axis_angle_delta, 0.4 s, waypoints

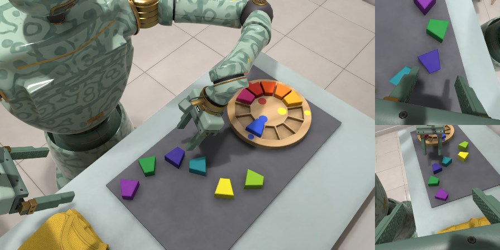R 444 -187 1012, 8 77 -63, 100 -6 5, 110. L 464 126 855, -17 -45 -88, -94 35 0, 60. Base. Camera 825 -171 1600, -43 36 -83, 64 77 0

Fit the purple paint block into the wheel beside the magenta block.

right position: 0.0 0.0 0.0; rotation: 0.87 -0.47 0.15 0.1
left position: 1.3 -15.4 -1.1; rotation: -0.03 -0.01 -1.00 19.4
base: 0.0 0.0 0.0
